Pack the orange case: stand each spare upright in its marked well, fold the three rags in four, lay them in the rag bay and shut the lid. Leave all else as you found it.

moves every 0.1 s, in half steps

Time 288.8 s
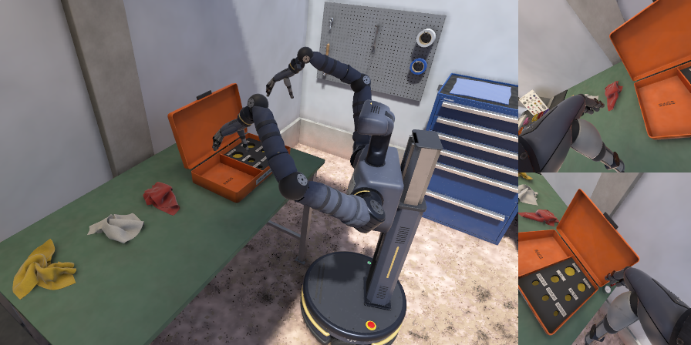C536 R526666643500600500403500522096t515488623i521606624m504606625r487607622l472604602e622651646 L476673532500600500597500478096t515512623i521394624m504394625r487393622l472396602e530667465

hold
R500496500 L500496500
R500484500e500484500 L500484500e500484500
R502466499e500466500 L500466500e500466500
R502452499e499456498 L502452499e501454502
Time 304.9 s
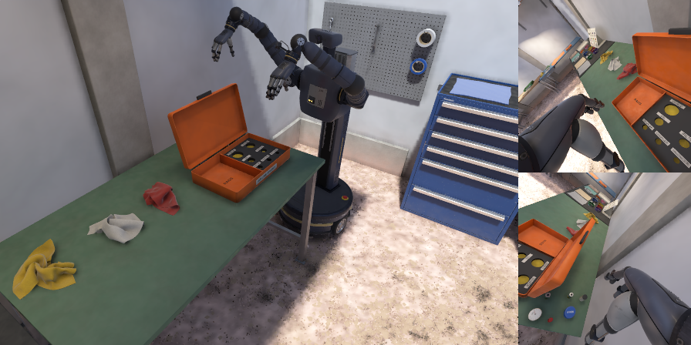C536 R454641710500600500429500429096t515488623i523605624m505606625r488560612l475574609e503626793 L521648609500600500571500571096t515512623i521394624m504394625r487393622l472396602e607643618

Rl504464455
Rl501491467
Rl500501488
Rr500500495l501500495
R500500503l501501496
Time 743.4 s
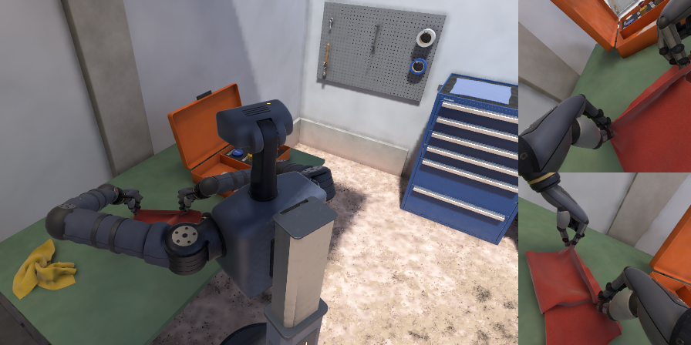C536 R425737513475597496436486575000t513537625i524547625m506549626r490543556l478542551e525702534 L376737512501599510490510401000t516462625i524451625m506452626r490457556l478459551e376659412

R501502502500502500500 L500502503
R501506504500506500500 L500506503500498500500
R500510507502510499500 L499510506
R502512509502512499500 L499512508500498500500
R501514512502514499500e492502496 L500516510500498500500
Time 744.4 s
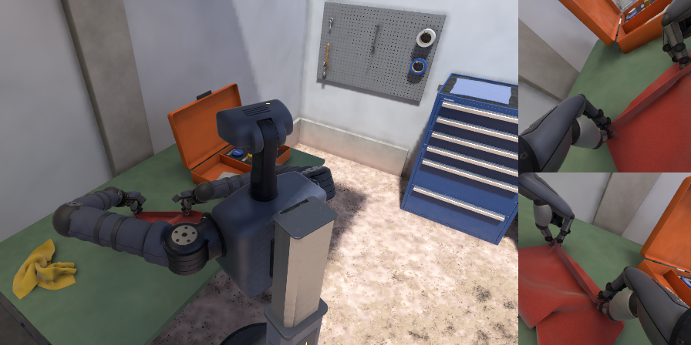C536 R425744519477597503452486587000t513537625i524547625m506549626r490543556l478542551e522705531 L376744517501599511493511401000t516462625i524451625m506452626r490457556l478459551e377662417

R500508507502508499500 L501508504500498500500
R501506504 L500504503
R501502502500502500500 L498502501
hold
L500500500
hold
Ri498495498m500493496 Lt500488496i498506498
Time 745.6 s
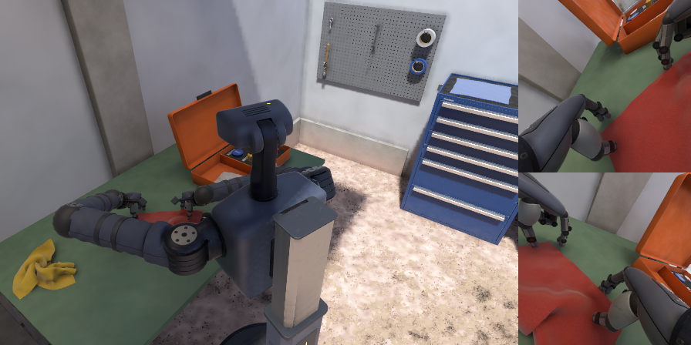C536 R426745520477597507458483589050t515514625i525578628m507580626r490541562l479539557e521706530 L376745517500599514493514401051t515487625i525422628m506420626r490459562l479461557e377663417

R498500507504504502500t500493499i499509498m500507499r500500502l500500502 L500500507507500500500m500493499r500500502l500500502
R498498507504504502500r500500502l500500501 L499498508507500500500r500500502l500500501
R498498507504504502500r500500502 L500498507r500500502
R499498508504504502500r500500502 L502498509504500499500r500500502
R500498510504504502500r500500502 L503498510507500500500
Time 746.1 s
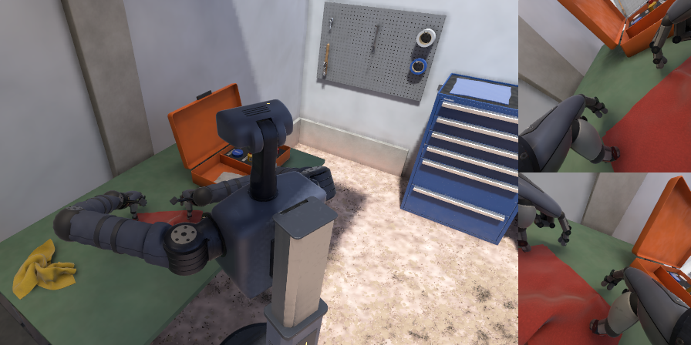C536 R425745522476596512462480590065t515507624i524586626m506587625r490540565l479539559e520707529 L376744520501598519494519402065t515493625i524413625m506413625r490460565l478461559e377665417

R500498510506506501500 L500498510507500500500
R499498508506506501500 L499498508506500501500
R499498508505504504500 L500498510506500501500
R499498511505504504500 L502498509506500498500
R500498513504504502500 L501498512506500498500
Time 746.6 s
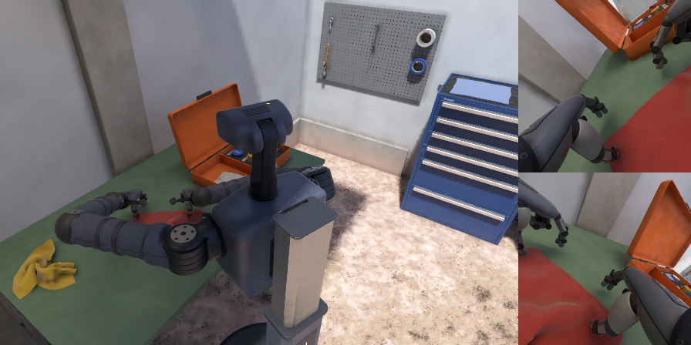C536 R425744525474595517466475591065t515507624i524586626m506587625r490540566l479539559e519707529 L377744523502597525494525403065t515493625i524413625m506413625r490459566l478461559e377668416

R500496510503504500500 L500496510506500501500
R499490506e496490505 L500490507
R498484501 L501482502
R500476500 L502476499
R502472499 L499474498
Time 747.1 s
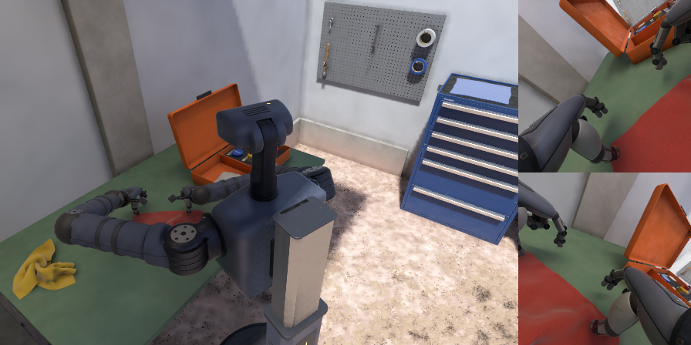C536 R424741527475595519468473591065t515507624i524586626m506587625r490540566l479539559e518705530 L376741524501596527493527404065t515493625i524413625m506413625r490459566l478461559e377667416

R500470500 L500470500
R500470500 L500470500
R500472500 L500472500
R502480499 L500478500
R500490500
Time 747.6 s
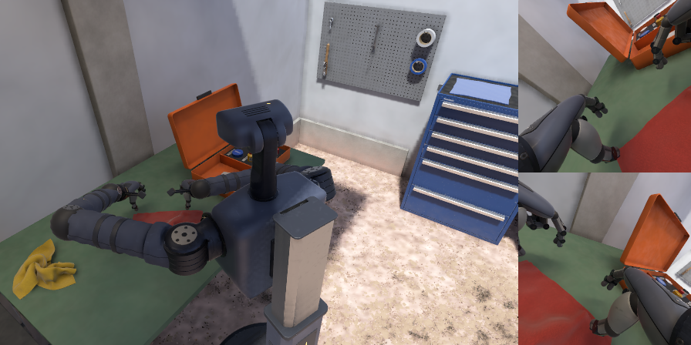C536 R425734526474595519468473591065t515507624i524586626m506587625r490540566l479539559e518703531 L376734524501596527494527404065t515493625i524413625m506413625r490459566l478461559e377662415

R500496500
R500498500501500502500
hold
hold
hold
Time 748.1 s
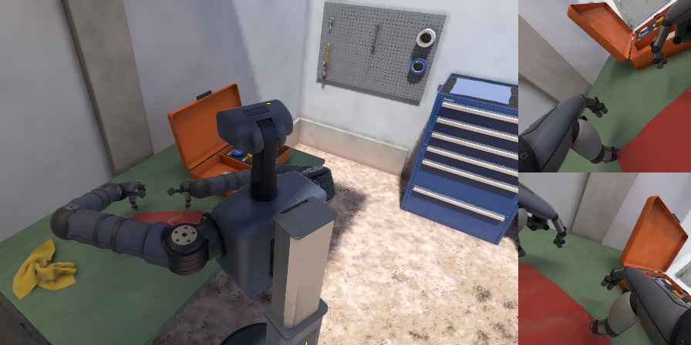C536 R425733526474595519468473591065t515507624i524586626m506587625r490540566l479539559e518703531 L376733524501596527494527404065t515493625i524413625m506413625r490459566l478461559e377662415

hold
R500500500499496498500 L502498496500498497500
R497500500499492498500 L505498494502494496500
R497500500499488498500e509488508 L508498491504492495500
R497500500499484498500 L510498487502490493500
R496500501499480498500 L511496481503484490500
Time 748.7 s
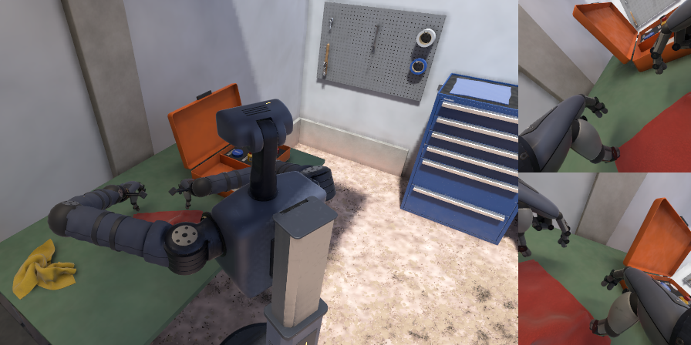C536 R424733526474595516460474588065t515507624i524586626m506587625r490540566l479539559e520701532 L378733522504596529500529404065t515493625i524413625m506413625r490459566l478461559e377657415

R493500498498474497500 L514494479503482488500
R494498499498470497500 L512494476505480486500e515444509
R493498498498470497500 L513498475503478485500e505472494
R492500499498470497500 L512496473502478486500e498488481
R492498499498470497500 L512496473503478488500e495496474
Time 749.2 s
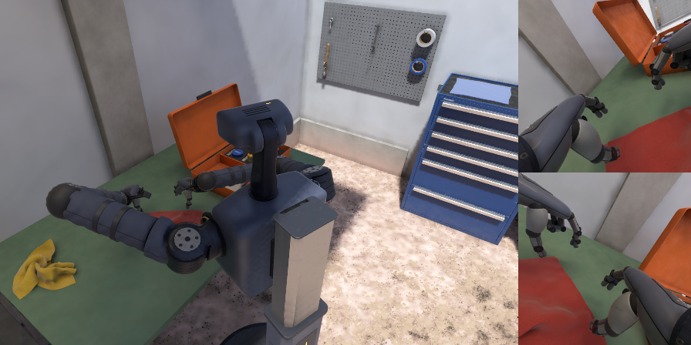C536 R422733526474596508438477575065t515507624i524586626m506587625r490540566l479539559e525698536 L381732516509594534522531408065t515493625i524413625m506413625r490459566l478461559e379645415

R493500500499470496500 L515498473505478486500e494500472
R492500499498468497500 L515496473503478485500e495498474
R492500499496468495500 L515496473503480485500e496498475
R492500499496470495500 L516496475503478485500e495504474
R490500497499470496500 L519498475503476485500e495506476
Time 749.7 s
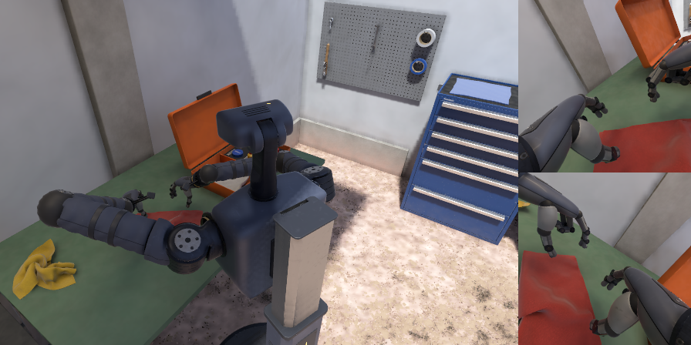C536 R420734525477597498418482555065t515507624i524586626m506587625r490540566l479539559e528693539 L385731509514591540544530415065t515493625i524413625m506413625r490459566l478461559e378645408

R488500497499470496500 L520500477502476486500e494510479
R488500497501472494500 L523502480500474487500e495514486
R486500495501472494500 L525504483499472488500e496516495
R484500492501474494500 L526504485499472488500e496518498
R482500493501474494500 L527504486499472488500e496522501
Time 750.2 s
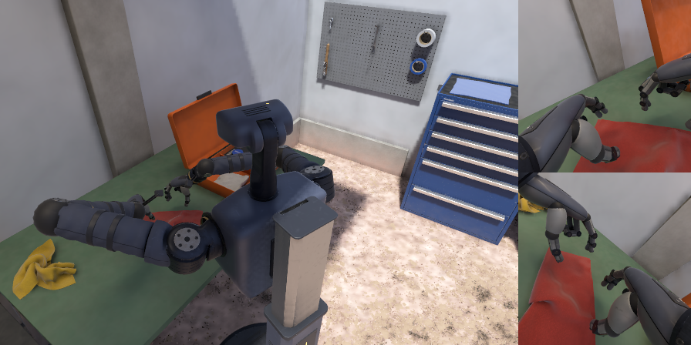C536 R416734524483598494406486531065t515507624i524586626m506587625r490540566l479539559e526688540 L392731504514589544567524429065t515493625i524413625m506413625r490459566l478461559e376648405

R482502493502474493500 L527504486499472488500e494526499
R484502495502476493500 L526506485496472488500e496530505
R484500495502476493500 L526506485496472488500e497528510
R482500493502474493500 L527506486499472488500e496534508
R484502492502474493500 L527506486499472488500e498534514
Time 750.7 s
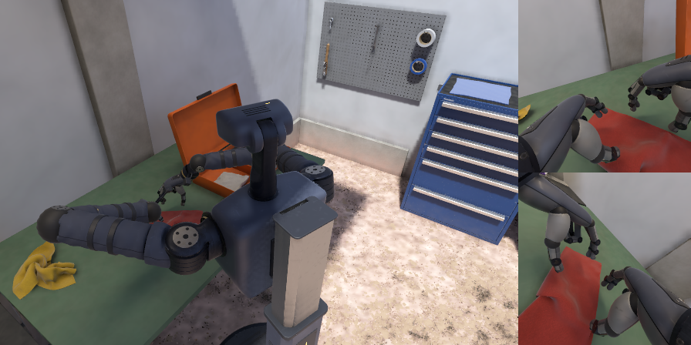C536 R412734522491599493401492508065t515507624i524586626m506587625r490540566l479539559e519684539 L399732500512588545585515449065t515493625i524413625m506413625r490459566l478461559e375656406

R484502492502474493500 L527506486497472487500e499532516
R485500494504476495500 L526504488497474490500e501532517
R486502495502478496500 L523506487497476490500e503526520
R486500495502482496500 L520502490498478491500e503516520
R491502495502484496500 L518502491500480493500e503510523
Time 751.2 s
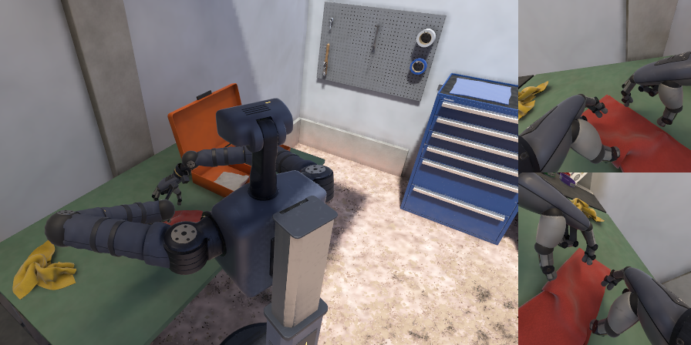C536 R408735520498600494401497486065t515507624i524586626m506587625r490540566l479539559e512682536 L405734497510588546596505471065t515493625i524413625m506413625r490459566l478461559e376663411

R492502496502486496500 L517504492498484494500
R493500498500490497500 L512500496499488496500
R495502496500492497500 L509504495499492496500
L505500496500494497500
L502500499
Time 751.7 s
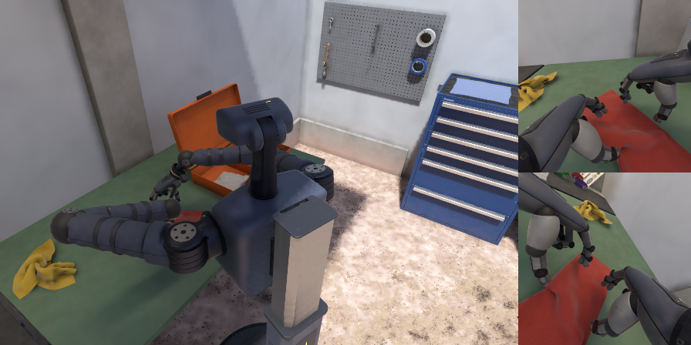C536 R406735520501600495403500477065t515507624i524586626m506587625r490540566l479539559e508682534 L408734495509588547598500481065t515493625i524413625m506413625r490459566l478461559e376665414

hold
hold
R500500500
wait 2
Le499508496
Le498534484
L500500500e499550478
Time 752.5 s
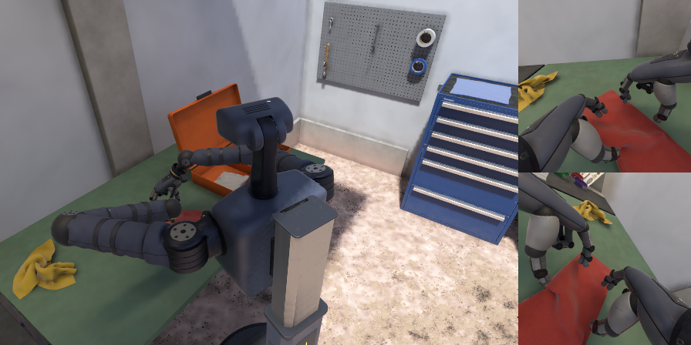C536 R406735520501600495403500477065t515507624i524586626m506587625r490540566l479539559e508682533 L408734495509588547598500481065t515493625i524413625m506413625r490459566l478461559e376668413

Le499552476
Le504554479
L500500500500500500500e506556478
Le508552481
Le506534488
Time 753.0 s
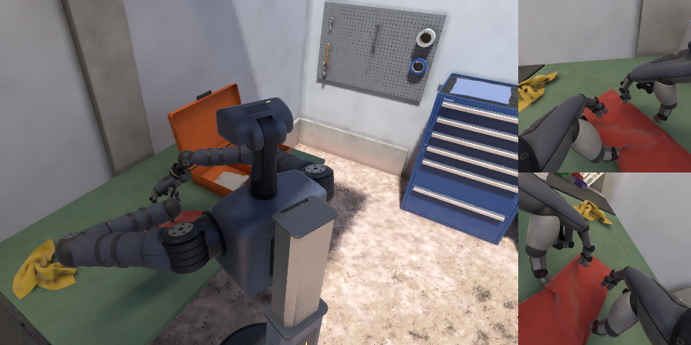C536 R406735519501600495403500477065t515507624i524586626m506587625r490540566l479539559e508682534 L408734495509588546598500481065t515493625i524413625m506413625r490459566l478461559e377682407

hold
hold
hold
hold
R500508500 L500508500501498502500
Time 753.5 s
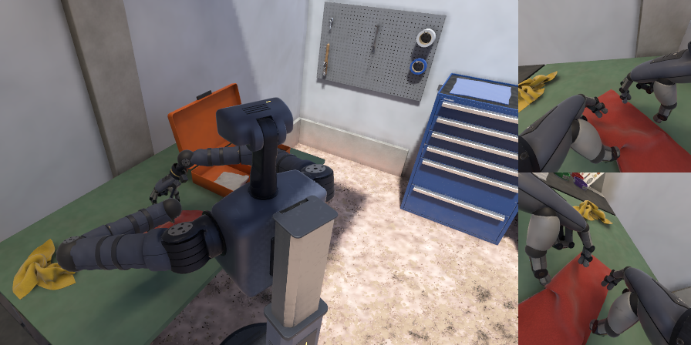C536 R406735519501600495403500477065t515507624i524586626m506587625r490540566l479539559e508682534 L408734495509588547598500482065t515493625i524413625m506413625r490459566l478461559e377684407

R500516500 L501516502503496500500
R499522498497498500500 L502524503504496502500
R497524500 L501526504505496504500
R498526501497500500500 L500528503505494504500
R498526501 L500528503507494502500
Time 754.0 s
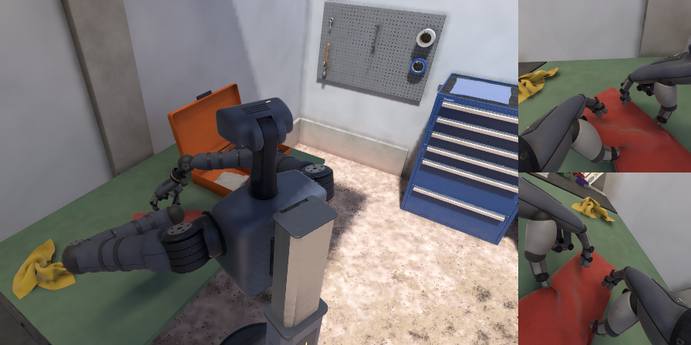C536 R406742520502600493403500477065t515507624i524586626m506587625r490540566l479539559e507686532 L407741496504586551599503486065t515493625i524413625m506413625r490459566l478461559e379688408

R500526500497500500500 L501528504507494502500
R500526500 L502526503507496502500
R499520498498500501500 L502520503505496504500
R499514498 L500514503
L500508500
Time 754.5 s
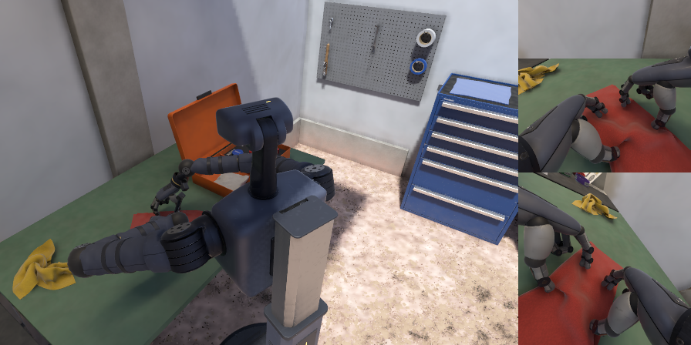C536 R406747519501600491403499477065t515507624i524586626m506587625r490540566l479539559e507689531 L407747497501584554599506490065t515493625i524413625m506413625r490459566l478461559e381693409

R500502500
R500500500
Lt499500499
L500500500500498500500
R500502500498502501500 L500502500501498502500
R501504502498502504500 L501504502502498503500
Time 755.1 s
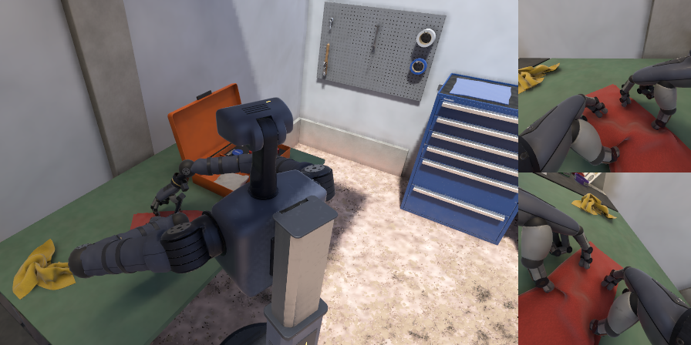C536 R406747519500600491403498478065t515507624i524586626m506587625r490540566l479539559e507690530 L408747497500584555599506491065t515493624i524413625m506413625r490459566l478461559e381694409

R501506502 L501506502501498504500
R501506502 L500506500t500500501
R500504500 L499506498
hold
L500502500
hold
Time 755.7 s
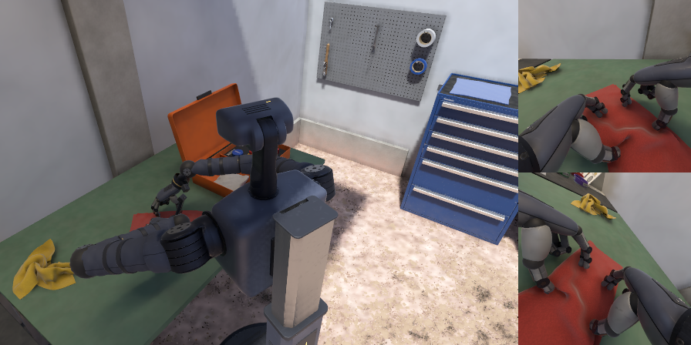C536 R406748519499600491403497478065t515507624i524586626m506587625r490540566l479539559e508691530 L408748497498584555599508491065t516493625i524413625m506413625r490459566l478461559e382695410

Rt500505500i500497500m500496500 Lt499498500i500505500m500504500
Rt500506500i500496500m500495500 Lt499497500m500505500
Rm500495500 Li500505500m500505500
Rt500505500i500496500m500495500 Lt499497500i500505500m500505500
Rt500505500i500495500m500495500 Lt499497500i500505500m500505500
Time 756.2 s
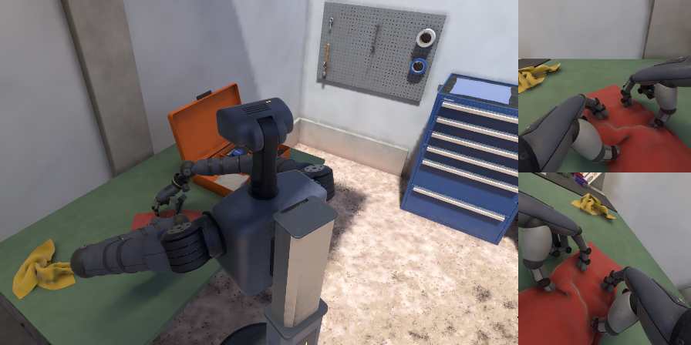C536 R406748519499600491403497478054t515512624i524581626m507581625r490540566l479539559e508691530 L408748497498584555599508491056t516491625i523420625m506420625r490459566l478461559e382695410

Rm500495500 Li500505500m500505500
Rt500504500i500495500m500495500 Lt499497500i500505500m500505500
Rt500504500i500494500m500495500 Lt499496500i500505500m500505500
Rt500504500i500494500m500495500 Lt499496500i500505500m500505500
Rt500504500i500494500m500495500 Lt499496500i500505500m500506500
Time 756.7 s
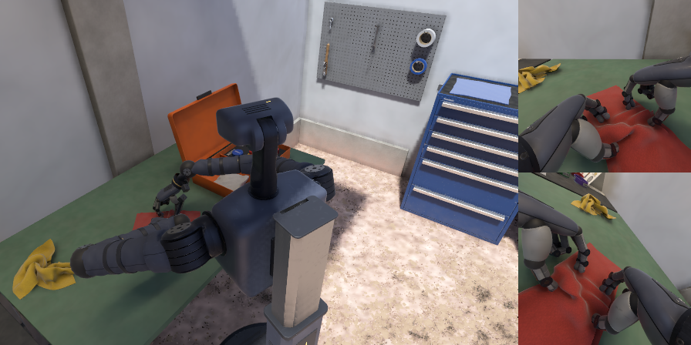C536 R406748519499600491403497478041t515516624i524572626m507573625r490540566l479539559e508691530 L408748497498584555599508491044t516487625i523428625m507428626r490459566l478461559e382695410

R500504500t500504500i500494500m500495500 Lt499495500i500505500m500506500
Rt500504500i500493500m500495500 Lt499495500i500505500m500506500
Rt500505500i500493500m500495500 Lt499494499i500505500m500506499
Rt500505500i500493499m500495500 Lt499494499i500505500m499506499
Rt500505500i500493499m500495500 Lt499494500i500505500m499506500
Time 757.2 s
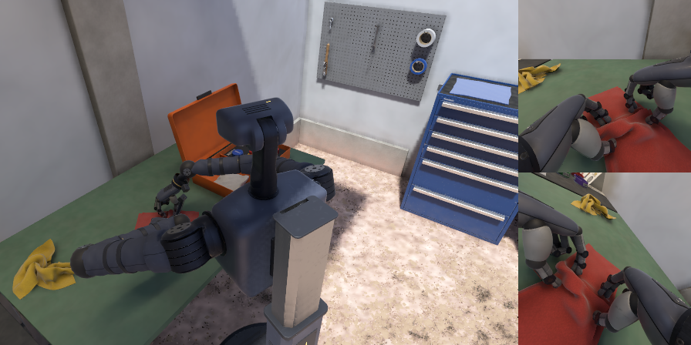C536 R406748519499600491403497478027t515521624i524561625m507566625r490540566l479539559e508691530 L408748497498584555599508491028t515479624i524437625m507435625r490459566l478461559e382695410

Rt500505500i500494500m499495500 Lt500495500i500505500m500505500
Rt500505500m499495500 Lt500495500i500505500m500505500
Rt500506500i500495500m500495500 Lt500494500i500505500m500506500
Rt500506500i500494500m500495500 Lt500495500i500505500m499506499
Rt500507500i500494500m500494500 Lt500495500i500505500m499507499
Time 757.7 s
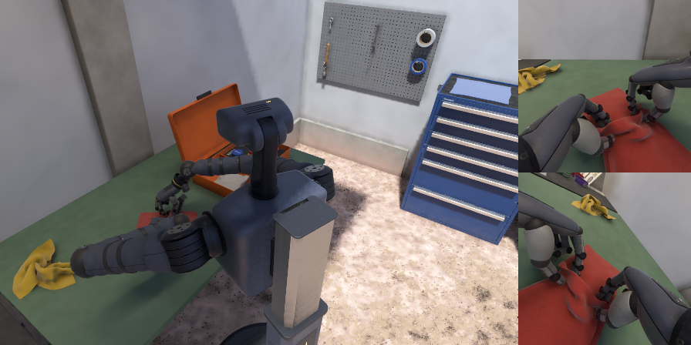C536 R406748519499600491403497477014t515527625i524554626m507560626r490540566l479539559e507691530 L407748497498583555599508491014t515471625i524444626m507441626r490459566l478461559e382695410

Rt499507500i499494499m500494500 Lt500494500i500506500m500507499
Rt500507499i499493498m500494499 Lt500494500i500506500
Rt500508499m500494499 Lt500494500i500507499m500507499
Rt500509499m499494500 Lt500492499m499507499
Rm499494500 Lt500492499m499508499
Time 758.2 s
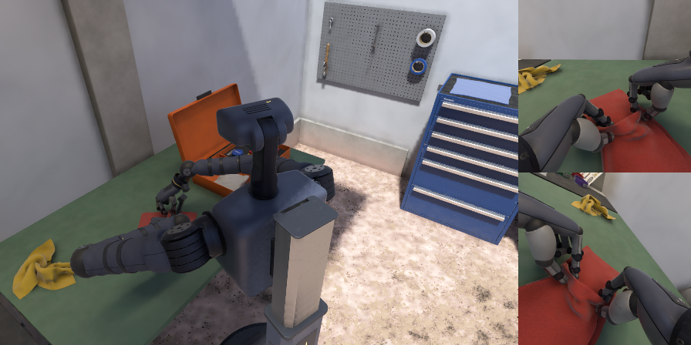C536 R406748519499600491403497477003t515533625i524549625m506553626r490540566l479539559e507691530 L408747497498583555599508491004t515467625i525450626m507447627r490459566l478461559e382695410

Rt500503499m500494499 Lt500494498m499504498
Rt501508498m500497498 Lt500489497i498506498m499506497r500500499l501499499
Rt501513496i498496498m499495497r500500498l500501498 Lt501485495i497508497m499508495r500500497l501500497
Rt501516496i498495498m499494497r500500497l501500497 Lm499508496l501500497
Rl501501497 Lr500500497l501500497
Rr500500497l501501497 Lr500500497
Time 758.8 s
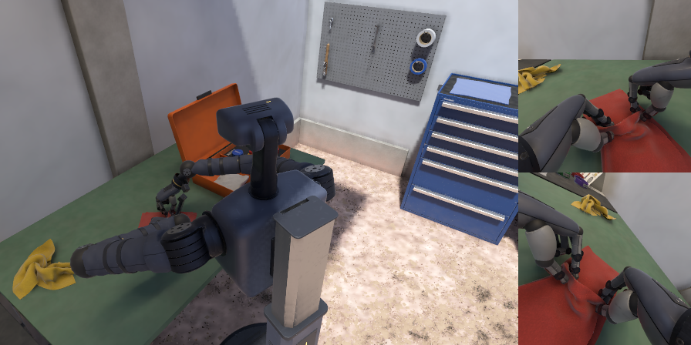C536 R406748519499600491403497477002t515534625i524549625m507551626r490540563l479540556e508691530 L408747497498583555599508491002t515466625i525450626m507448626r490460562l479461556e382695410

Rr500500497 Ll500500498
Rr500500497l500500498 Lr500499497l500500498
Rr500500497l500500498 Ll500499498
Rl500500498 Lr500499497l500499498
Rr500501497l500501498
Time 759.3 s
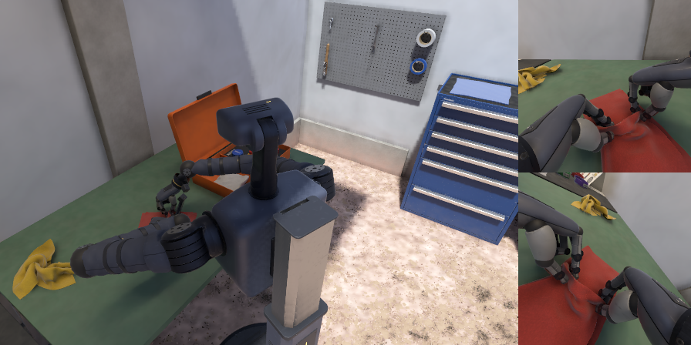C536 R406748519499600491403497478002t515534625i524549625m507552626r491541559l479540553e508691530 L408747497498583555599508491002t515466625i525450626m507448626r490459558l479460552e382695410

Lr500499498l500499499
Rr499501498l500501499 Ll500499499
Rr499501499l500501499 Lr500499499l500499499
Lr500499499l500499499
Rr500502499
hold
L499502498
hold
R501504502
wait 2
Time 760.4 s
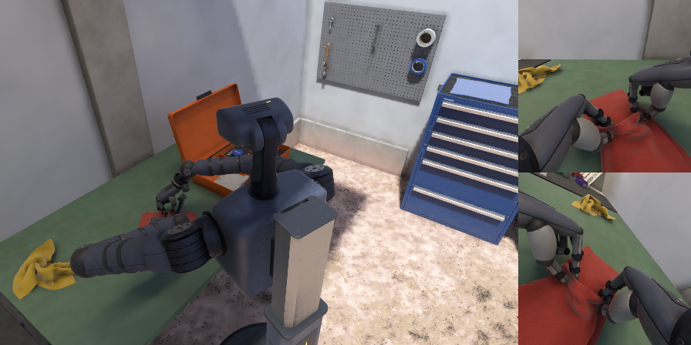C536 R406748519499600491403497478002t515534625i524549625m507552626r490543556l478542551e508691531 L408747497498583555599508491002t515466625i525450626m507448626r490457556l478458551e382695410

L502500499
hold
R501504504 L500500500
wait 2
R500496503 L499494498
R500490503 L499488498
R500484503 L500486500
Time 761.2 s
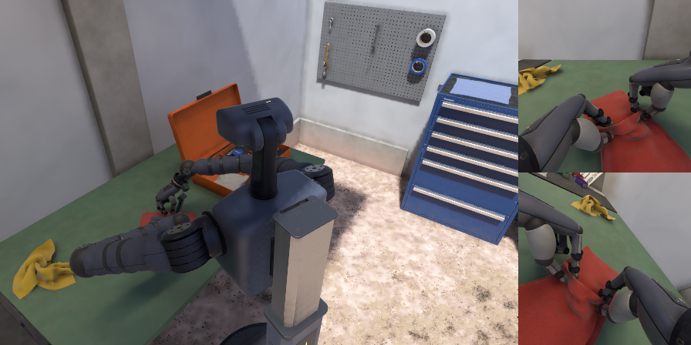C536 R406747519499600491403497478001t515534625i524549625m507551626r490543556l478542551e508690531 L407746497498584555599508491002t515466625i525450626m507448626r490457556l478458551e381694410

R501482502 L500484500e495486504
R501482502 L500482500
R501482502 L500482500
R500478500 L502478499
R500472500e500478507 L500472500
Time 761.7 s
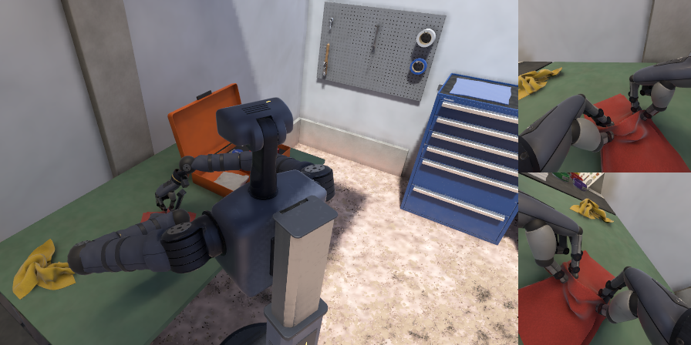C536 R406742519499600491403497478001t515534625i524549625m507551626r490543556l478542551e508688532 L407742497498584555599508492002t515466625i525450626m507448626r490457556l478458551e380692411

R501466502 L500466500
R501462502 L502462499
R500464500 L502462499
R498466501 L502466499
R500474500 L499474498
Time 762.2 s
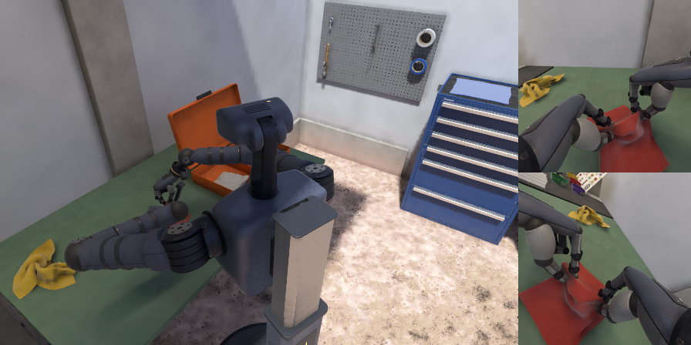C536 R406733519499600491403497478001t515535625i524549625m507551626r490543556l478542551e508682534 L408732497498584555599508491002t515466625i525450626m507448626r490457556l478458551e379688411

R500482500 L499484498
R500490500 L500492500
L500496500
hold
hold
R500494500 L502494499
